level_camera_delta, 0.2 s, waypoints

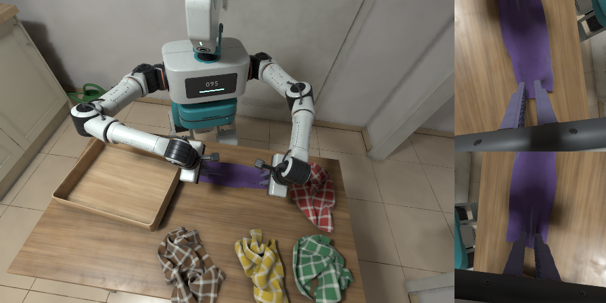R -39 742 455, 24 91 34, -15 38 -91, 16. L 180 741 423, -12 91 40, 15 -39 91, 16. Base. Camera 800, 5 80 59, 100 -6 0

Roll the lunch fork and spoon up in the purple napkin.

R502496490484502495505 L480495495486497510508 B500500500
